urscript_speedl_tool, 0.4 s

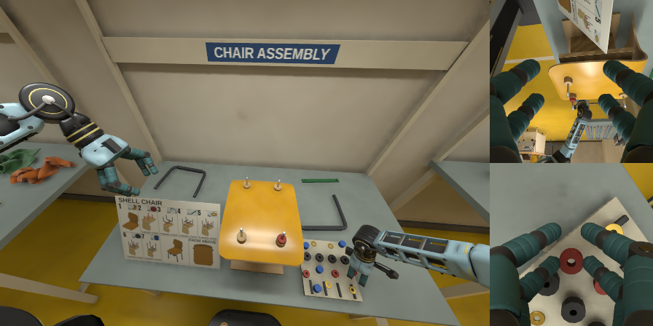R 434 737 152, 22 95 -22, -70 0 -71, 16, tips 19 -16 131, 19 16 131, -19 19 132, -19 -19 132. L -277 334 278, 44 89 -11, 24 0 97, 55, tips 19 36 131, 19 -35 131, -19 -35 131, -19 36 131. Base. Camera 1504, 0 70 72, 100 0 0

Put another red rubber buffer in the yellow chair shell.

speedl(in_tool([-0.033, 0.009, -0.222, 0.15, 0.00, -0.48]), a=5) # right
rq_move(217) # right
set_thumb([0.000, 0.000, 0.000]) # right
set_index([0.000, 0.000, 0.000]) # right
set_middle([0.000, -0.002, -0.002]) # right
set_ring([0.000, 0.006, -0.002]) # right
speedl(in_tool([0.000, 0.000, 0.000, 0.00, 0.00, 0.00]), a=5) # left
rq_move(129) # left
set_thumb([0.000, 0.000, 0.000]) # left
set_index([0.000, 0.000, 0.000]) # left
set_middle([0.000, 0.000, 0.000]) # left
set_ring([0.000, 0.000, 0.000]) # left
set_base([0.000, 0.000, 0.000])
